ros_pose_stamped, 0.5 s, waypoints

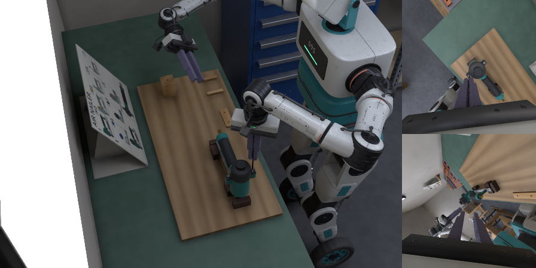R 510 -99 252, -15 94 -31, -70 -32 -63, 26. L 436 265 245, 0 0 -100, 85 -53 0, 3. Base. Camera 817 1168 1487, -16 -63 -76, -96 27 -3
right_pose: {position: {x: 0.5099, y: -0.0987, z: 0.2519}, orientation: {x: -0.763, y: 0.272, z: 0.280, w: 0.515}}
right_gripper: {position: 0.0263}
left_pose: {position: {x: 0.4356, y: 0.2648, z: 0.2454}, orientation: {x: -0.874, y: -0.486, z: 0.001, w: 0.002}}
left_gripper: {position: 0.0035}
base: {forward: 0.0000, left: 0.0000, turn_left: 0.000}

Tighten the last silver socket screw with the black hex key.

right_pose: {position: {x: 0.5100, y: -0.0986, z: 0.2519}, orientation: {x: -0.763, y: 0.272, z: 0.280, w: 0.515}}
left_pose: {position: {x: 0.4354, y: 0.2639, z: 0.2443}, orientation: {x: -1.000, y: 0.018, z: 0.001, w: 0.001}}
left_gripper: {position: 0.0036}
base: {forward: -0.0001, left: 0.0000, turn_left: 0.000}
